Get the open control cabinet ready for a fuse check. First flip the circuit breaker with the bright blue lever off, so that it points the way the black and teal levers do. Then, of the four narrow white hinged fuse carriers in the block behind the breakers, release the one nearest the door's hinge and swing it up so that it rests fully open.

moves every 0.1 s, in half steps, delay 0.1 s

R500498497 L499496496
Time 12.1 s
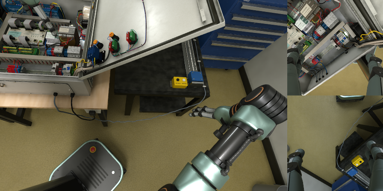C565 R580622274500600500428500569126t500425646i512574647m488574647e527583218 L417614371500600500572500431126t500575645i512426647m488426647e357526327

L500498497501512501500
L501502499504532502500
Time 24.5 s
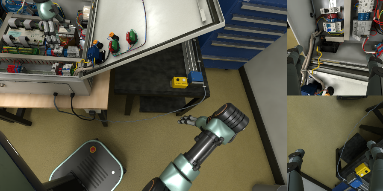C565 R580652274500600500428500569126t500425646i512574647m488574647e527613218 L426636375521594472512526596126t500575646i512426646m488426647e368579327

L497484497
hold
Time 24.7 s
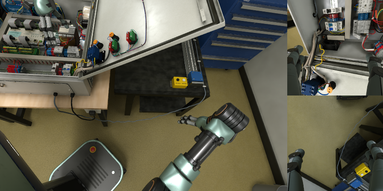C565 R580652274500600500428500569126t500425646i512574647m488574647e527613218 L426631375521594472512526596126t500575646i512426646m488426647e366576328

hold
hold
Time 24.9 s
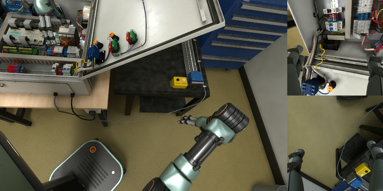C565 R580652274500600500428500569126t500425646i512574647m488574647e527613218 L426631375521594472512526596126t500575646i512426646m488426647e366576328

hold
hold
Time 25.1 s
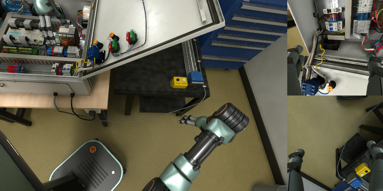C565 R580652274500600500428500569126t500425646i512574647m488574647e527613218 L426631375521594472512526596126t500575646i512426646m488426647e366576328

hold
hold
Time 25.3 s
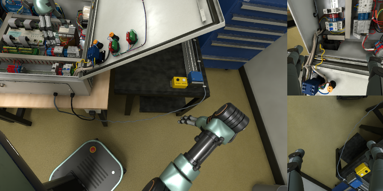C565 R580652274500600500428500569126t500425646i512574647m488574647e527613218 L426631375521594472512526596126t500575646i512426646m488426647e366576328

hold
hold
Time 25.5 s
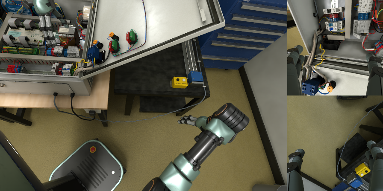C565 R580652274500600500428500569126t500425646i512574647m488574647e527613218 L426631375521594472512526596126t500575646i512426646m488426647e366576328

hold
hold
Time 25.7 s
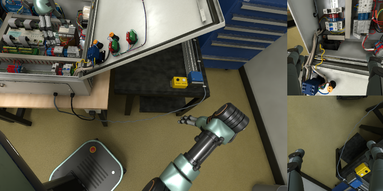C565 R580652274500600500428500569126t500425646i512574647m488574647e527613218 L426631375521594472512526596126t500575646i512426646m488426647e366576328

done
